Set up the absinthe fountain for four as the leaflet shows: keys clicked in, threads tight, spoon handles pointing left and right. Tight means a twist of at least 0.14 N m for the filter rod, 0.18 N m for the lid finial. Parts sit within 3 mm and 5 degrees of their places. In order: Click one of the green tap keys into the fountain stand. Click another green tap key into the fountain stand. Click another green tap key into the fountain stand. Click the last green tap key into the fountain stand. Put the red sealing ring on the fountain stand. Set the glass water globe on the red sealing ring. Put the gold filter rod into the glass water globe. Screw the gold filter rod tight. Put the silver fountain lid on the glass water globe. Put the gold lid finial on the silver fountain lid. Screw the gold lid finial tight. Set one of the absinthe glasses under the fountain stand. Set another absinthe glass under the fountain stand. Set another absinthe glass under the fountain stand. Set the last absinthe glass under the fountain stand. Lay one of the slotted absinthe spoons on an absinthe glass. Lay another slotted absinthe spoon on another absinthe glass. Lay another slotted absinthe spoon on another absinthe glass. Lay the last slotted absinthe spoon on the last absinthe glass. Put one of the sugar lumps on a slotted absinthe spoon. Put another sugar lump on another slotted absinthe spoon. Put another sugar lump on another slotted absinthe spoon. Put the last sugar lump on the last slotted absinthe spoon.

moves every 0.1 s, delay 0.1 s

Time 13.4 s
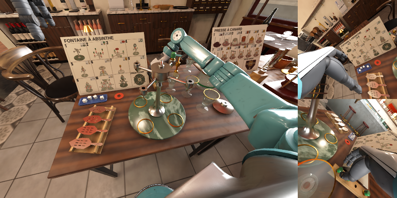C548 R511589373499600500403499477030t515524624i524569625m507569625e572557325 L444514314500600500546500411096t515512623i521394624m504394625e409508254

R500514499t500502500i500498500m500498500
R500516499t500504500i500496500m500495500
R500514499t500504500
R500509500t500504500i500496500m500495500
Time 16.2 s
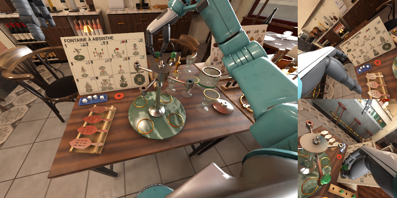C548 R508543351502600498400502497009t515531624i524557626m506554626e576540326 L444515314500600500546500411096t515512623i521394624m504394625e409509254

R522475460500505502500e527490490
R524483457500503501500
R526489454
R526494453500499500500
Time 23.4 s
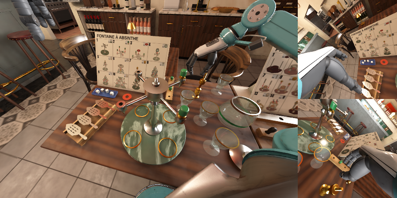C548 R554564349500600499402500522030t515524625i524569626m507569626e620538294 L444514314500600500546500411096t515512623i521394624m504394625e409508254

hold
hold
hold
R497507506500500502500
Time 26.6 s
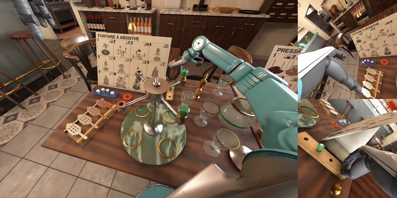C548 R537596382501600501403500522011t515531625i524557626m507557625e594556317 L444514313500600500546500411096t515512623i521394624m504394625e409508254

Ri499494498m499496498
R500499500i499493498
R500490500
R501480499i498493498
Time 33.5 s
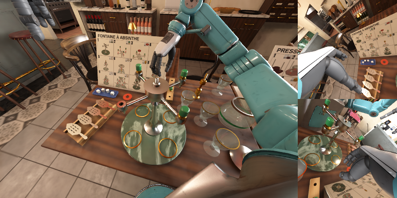C548 R515562344500600499419499441030t515524624i524569626m506569625e582547324 L444514314500600500546500411096t515512623i521394624m504394625e409508254

R526540522501491500500e506509496
R526540521501491500500e504508497
R524538518500491500500e501508498
R517532512500493499500
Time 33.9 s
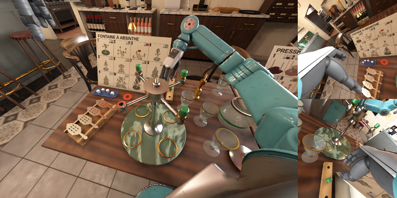C548 R526580354500600500427499431030t515524624i524570626m506569625e584552322 L444515314500600500546500411096t515512623i521394624m504394625e409509254

R509523507501496499500
R503512502501498500500
hold
hold
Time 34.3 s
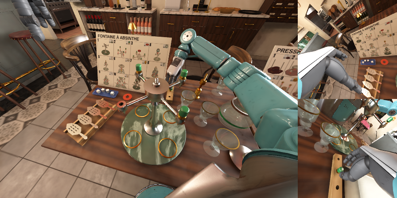C548 R531590357500600500432500426030t515524624i524569626m506569625e584555322 L444515314500600500546500411096t515512623i521394624m504394625e409509254

R500500500
R500501500
R500507500
R500512500t500502500i500496500m500498500
R500514500t500504500i500494500m500495500
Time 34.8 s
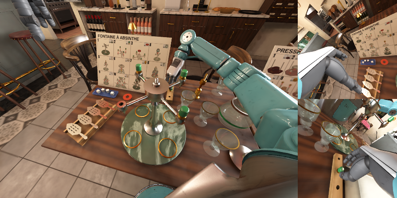C548 R531591357500600500432500426030t515524624i524569626m506569625e584556322 L444515314500600500546500411096t515512623i521394624m504394625e409509254

R500513500t500504500i500494500
R500508500t500504500i500494500m500495500
R500503500t500504500i500494500m500495500
Rt500504500i500494500m500495500
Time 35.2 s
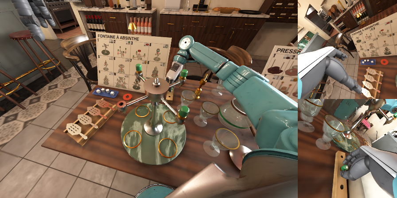C548 R531596357500600500432500426020t515528624i524563626m506564625e584558321 L444515314500600500546500411096t515512623i521394624m504394625e409509254

Rt500504500i500494500m500495500
Rt500502500i499498499m500495500
Rt500499500i499499499m500495500
Rt500502500i499497499m500500499
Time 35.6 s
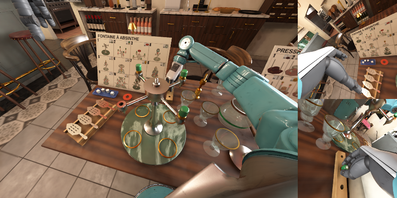C548 R531596357500600500432500426012t515531625i524558626m506558625e584558321 L444515314500600500546500411096t515512623i521394624m504394625e409509254

Rt500507498i499494499m500499499
Rt501511497m500498498
Ri499494498
R500498500m500497499
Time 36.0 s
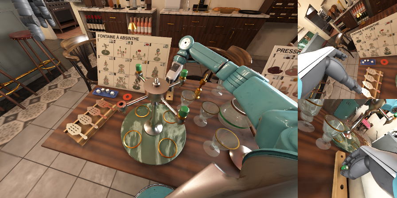C548 R531596357500600500432500426011t515531624i524557626m506557625e584558321 L444515314500600500546500411096t515512623i521394624m504394625e409509254

R500489500
R499477499500501500500
R496466492500502500500
R493458485500503500500
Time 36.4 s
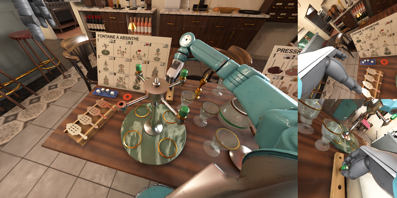C548 R531591357500600500432500427010t515532624i524557626m506557625e584556322 L444515314500600500546500411096t515512623i521394624m504394625e409509254

R490455478500503501500
R486454472500504501500t501510497i499493498m500496498e508486499
R484456468499505501500t501511497e507486499
R483457467499505502500t501512497i498492498m499495498e503487500
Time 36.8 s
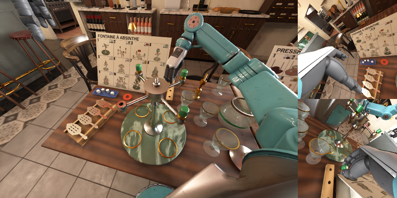C548 R527573348499600501428500430010t515532624i524557626m507557625e587551321 L444515314500600500546500411096t515512623i521394624m504394625e409509254

R481458467499506502500e499488502
R479459466499506502500e496487503
R478460467498507502500i498492497e492485505
R477460467498508501500
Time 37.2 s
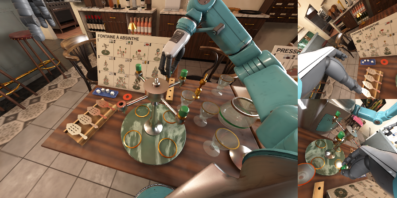C548 R519555334497600500423498437009t515532624i524557626m506557625e587545322 L444515314500600500546500411096t515512623i521394624m504394625e409509254

R474462468498510501500
R471463469499512501500
R467467468499514501500
R464473467498514500500
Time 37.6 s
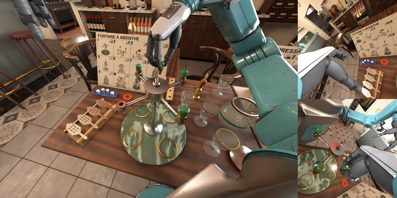C548 R509540321496600499416496446009t515532624i524556626m506557625e581537325 L444514314500600500546500411096t515512623i521394624m504394625e410508254

R463483463499513499500
R464493459500511499500e474478502
R468502455500508499500
R473509455500505498500
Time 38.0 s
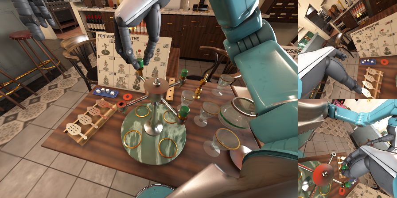C548 R492530304498600499406498465009t515532624i524556626m506557625e569528327 L444515314500600500546500411096t515512623i521394624m504394625e410508254

R480514465
R488514477500501500500
R495509489500501500500
R499503496
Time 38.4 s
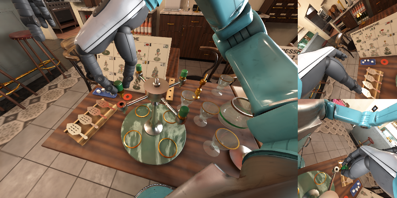C548 R484535289500600500405500470009t515532624i524556626m506557625e560524327 L444515314500600500546500411096t515512623i521394624m504394625e409509254

hold
hold
hold
R500502500
R500503499
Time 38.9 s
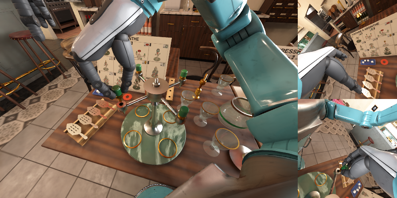C548 R483536288500600500404500471009t515532624i524556626m506557625e559524327 L444515314500600500546500411096t515512623i521394624m504394625e409509254

R500504499
R500505499t503512496
R500506500
R500506500
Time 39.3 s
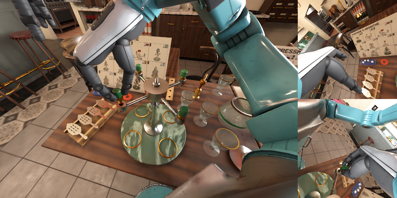C548 R483537287500600500404500471009t515532624i524556626m506557625e560525327 L444515314500600500546500411096t515512623i521394624m504394625e409509254

R500506500
R500506500
R500506500
R500506500
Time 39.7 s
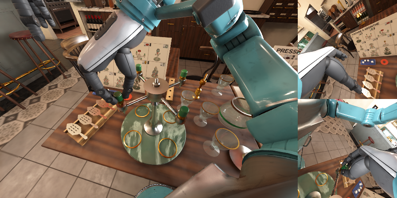C548 R483540287500600500404500471009t515532624i524557626m506557625e560527328 L444515314500600500546500411096t515512623i521394624m504394625e409509254

R500506500
R500505500
R500505500
hold
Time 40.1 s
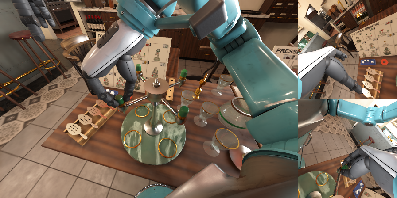C548 R483542287500600500404500471009t515532624i524557626m506557625e561528328 L444515314500600500546500411096t515512623i521394624m504394625e409509254

hold
R500502499
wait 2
Li499500500m500510500
Li497500500m500534493
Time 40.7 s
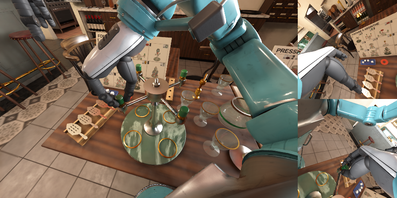C548 R483543287500600500404500471009t515532624i524556626m506556625e561529328 L444515314500600500546500411096t515512623i521394624m504394625e409509254

Li495500500m501555471
Li495500500m502549457
Lm502527462
hold
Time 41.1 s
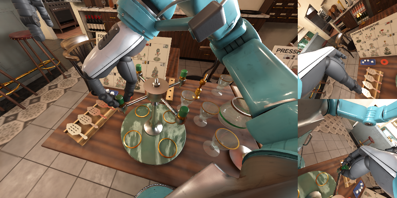C548 R483543287500600500404500471009t515532624i524556626m506556625e561529328 L444515314500600500546500411073t515512623i516395624m505453591e409509254

Lm500502492
Lm500500495
Lm500500496
hold
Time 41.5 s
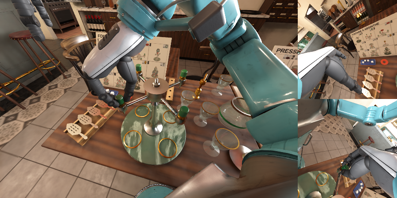C548 R483543287500600500404500471009t515532624i524556626m506556625e561529328 L444515314500600500546500411072t515512623i515395624m506457576e409509254

Lm500500499
R500500500
hold
hold
hold
R500500500
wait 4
R500501499500501500500t501506499i499496499m500498500
R500502499t499500500i500499500m500499500 L500501501500501500500t500497501i500508502
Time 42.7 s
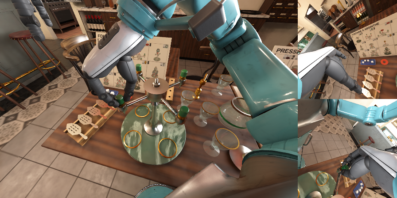C548 R483543287500600500404500471009t515532624i524556626m506556625e561528328 L444515314500600500546500411072t515512623i515395624m506457575e409509254

R500502499500501500500t500499500i500501500m500501500 L502509503500504500500t500492502i500514502e496503499
Rt501499500i500502500m500502500 L504519507501508500500t500489501i500516497e490505495
Rt501498500i500503500m500503500 L507531512501513500500t500488501i500512494e486508494
R500500500t501498500i500503500m500503500 L509539516501516499500t500491498i500507491e487518499
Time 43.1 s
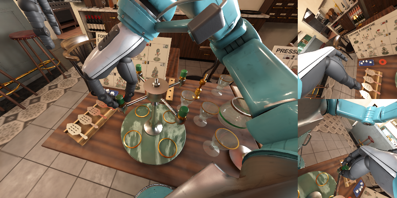C548 R483543287500600500404500472013t515530624i524558626m506558625e561528328 L445520316499600501538501408054t515503625i515411624m506457575e407510253

R500490500500499500500t500494500i500510500m500509500 L511543517501518499500t500491493i500504493e488528503
R503481500t500496500 L512545517501519499500t500491490i500502497e491530505
R514476499500499500500t500499500i499506499m501506500 L513547516500519500500t501489499i501507498m500500499e493531505
R527478498 L513548516500519500500t500502502i500501497m501500500
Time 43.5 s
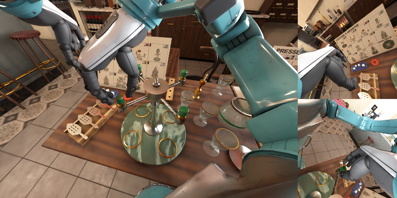C548 R485538287500600500404500471027t515525624i524567626m506567625e560527328 L450539323500600501512501401038t516490617i515417616m506457574e403520254

R539484498 L515548517500519500500t500501497m501500500
R546490498 L515548517499519500500t500496496i500502500m500500499
R549493498 L516548517499519500500t500485494i501511499m500500497
R549493497500499499500 L516547518500518500500t499500496i500499500m499500500
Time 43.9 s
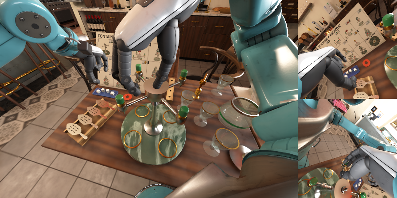C548 R501531286499600500404499471026t515526624i523567625m507568625e572525326 L456560330500600500484500401033t516487616i516421614m507457574e403533257

R548493495500499499500 L515544520500518500500t499500500i500501499m500500499
R545493493 L514542521500518500500t499508498i499492500m500500502
R536495494 L514541522500519500500
R525497495e522501488 L513540522501519500500
